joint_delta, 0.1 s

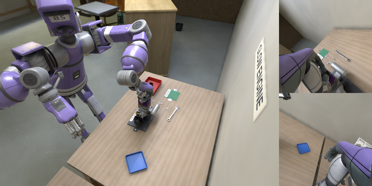R joints 123 80 -76 132 77 -83 53, 428 -273 262, 0 0 -100, 100 -1 0, 69, tips 15 5 125, 21 89 125, 4 89 126, -12 89 122. L joints 133 15 -115 93 90 -102 151, 510 96 157, 0 -1 -100, -19 -98 1, 0, tips 18 -35 107, 19 -57 108, 6 -44 74, -10 -40 66. Torso joints 442. Base. Camera 876 -425 796, -46 58 -68, 79 61 -1

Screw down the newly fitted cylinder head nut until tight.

R500499500500500499501501t500500500i500500500m500500500r500499500 L503509498520482511479499t500502500i501505500m500500500r500500499 B500500500
